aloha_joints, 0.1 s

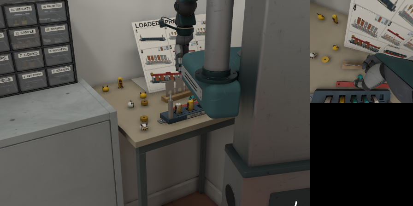R joints -12 38 112 29 26, 471 117 122, -58 14 -80, 78 -19 -60, 27, tips 15 30 125, 23 71 99, 4 72 105. Torso joints 720. Base. Camera -708 412 551, 90 -15 -42, -17 -98 -2
[-0.211, 0.671, 1.952, 0.512, 0.448, 0.28, 0.015, 0.030, 0.125, 0.023, 0.071, 0.099, 0.004, 0.072, 0.105, 0.720, 0.000, 0.000, 0.000]

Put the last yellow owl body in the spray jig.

[-0.261, 0.700, 1.845, 0.590, 0.829, 0.28, 0.015, 0.030, 0.125, 0.023, 0.070, 0.099, 0.004, 0.072, 0.105, 0.720, 0.000, 0.000, 0.000]
